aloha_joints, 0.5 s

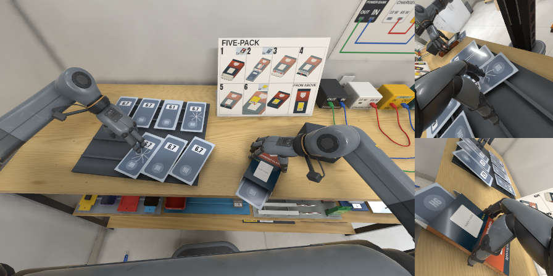R joints -17 55 6 124 -105 65 142, 393 -232 25, 6 -4 -100, 60 80 1, 96, tips 17 -13 122, 29 102 125, 6 100 125, -17 99 121. L joints 37 65 -37 85 -77 91 83, 490 255 57, 7 11 -99, 45 88 13, 94, tips 17 9 123, 29 -102 124, 6 -102 125, -13 -40 67. Torso joints 636. Base. Head -4 53. Camera 124 -5 532, 60 -4 -80, -7 -100 0
[0.651, 1.138, -0.647, 1.483, -1.348, 1.596, 1.445, 0.98, 0.017, 0.009, 0.123, 0.029, -0.102, 0.124, 0.006, -0.102, 0.125, -0.013, -0.040, 0.067, -0.301, 0.965, 0.110, 2.164, -1.838, 1.136, 2.478, 1.00, 0.017, -0.013, 0.122, 0.029, 0.102, 0.125, 0.006, 0.100, 0.125, -0.017, 0.099, 0.121, 0.636, 0.000, 0.000, 0.000, -0.073, 0.921]

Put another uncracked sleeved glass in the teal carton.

[0.638, 1.124, -0.660, 1.469, -1.362, 1.575, 1.428, 0.98, 0.017, 0.009, 0.123, 0.028, -0.101, 0.124, 0.006, -0.102, 0.125, -0.013, -0.040, 0.067, -0.296, 0.968, 0.104, 2.161, -1.845, 1.139, 2.481, 0.86, 0.018, -0.002, 0.125, 0.030, 0.097, 0.125, 0.005, 0.099, 0.125, -0.020, 0.096, 0.122, 0.635, 0.000, 0.000, 0.000, -0.072, 0.920]
